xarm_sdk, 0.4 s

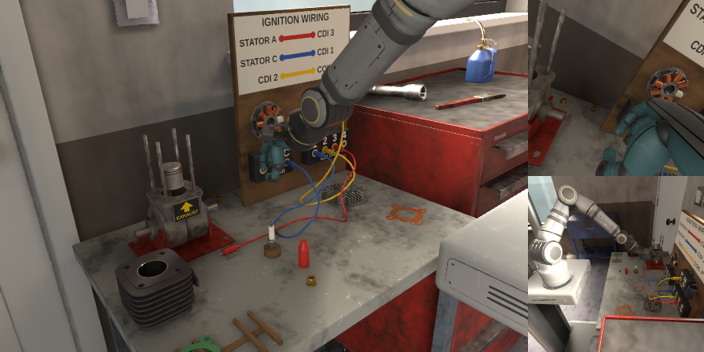R 525 203 127, 23 23 -95, 92 -35 14, 10, tips 14 23 90, 14 56 92, 6 36 62. Base. Camera -74 629 440, 75 -53 -39, -59 -81 -5
arm.set_servo_cartesian([524.7, 203.4, 127.3, 171.4, -17.0, 71.5])
arm.set_gripper_position(109)
arm.move_thumb(14.4, 23.2, 90.5)
arm.move_index(14.3, 55.8, 91.7)
arm.move_middle(5.6, 36.4, 62.4)
base.move(0.0, 0.0, 0.0)

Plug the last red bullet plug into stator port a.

arm.set_servo_cartesian([518.2, 281.1, 53.8, 176.0, -8.9, 86.7])
arm.move_thumb(14.6, 22.9, 90.4)
arm.move_index(14.1, 55.8, 91.7)
arm.move_middle(5.6, 37.1, 62.2)
